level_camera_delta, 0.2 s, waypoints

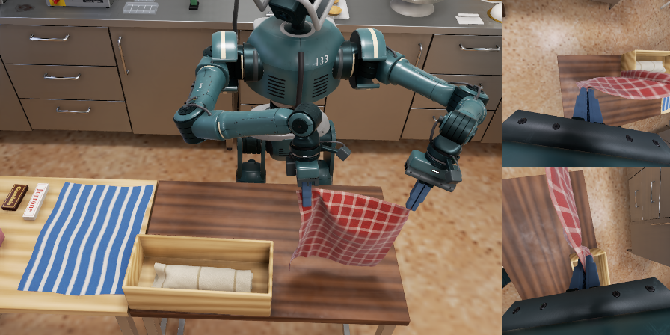R 137 847 714, 8 96 -27, -2 -27 -96, 2. L 384 846 703, -29 93 -24, -93 -21 31, 1. Base. Camera 1171, 1 72 70, 100 -1 0

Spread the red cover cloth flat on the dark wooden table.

R496500500500500500503 L504500500500500500499 B500500500
